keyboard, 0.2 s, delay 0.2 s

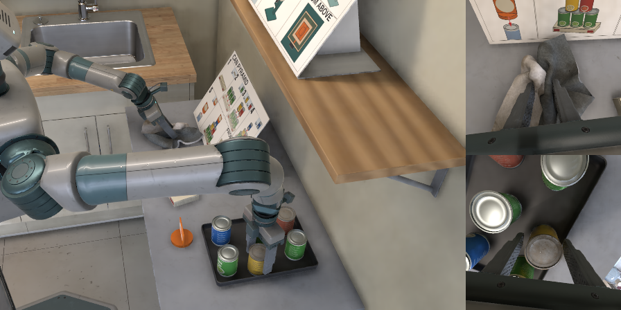R 141 1179 928, 0 100 0, 52 0 -86, 74. L -154 1205 1514, 47 86 19, 37 1 -93, 34. Base. Camera 1225, 4 65 76, 100 -6 0

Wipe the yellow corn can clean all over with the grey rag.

L> x19
